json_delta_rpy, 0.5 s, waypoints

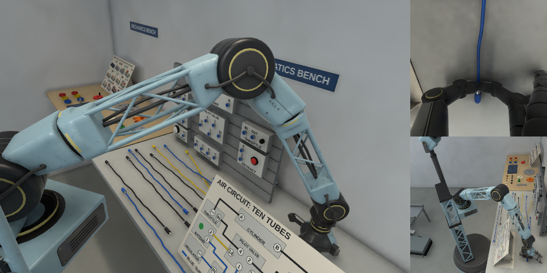R 426 -662 6, 2 -3 -100, 79 -61 3, 0, tips 0 -11 158, 30 118 163, 0 8 160, -30 117 163. Base. Camera -202 -471 769, 84 25 -49, 31 -95 5

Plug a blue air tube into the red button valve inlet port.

{"arm": {"position": {"x": 0.3, "y": -0.1, "z": 24.5}, "thumb": {"thumb_x": 0.0, "thumb_y": 16.6, "thumb_z": -11.8}, "index": {"index_x": 0.0, "index_y": -14.6, "index_z": 9.9}, "middle": {"middle_x": 0.0, "middle_y": -26.1, "middle_z": -18.4}, "ring": {"ring_x": 0.0, "ring_y": -15.5, "ring_z": 10.2}}, "base": {"forward": -0.1, "left": 0.0, "turn_left": 0.0}}
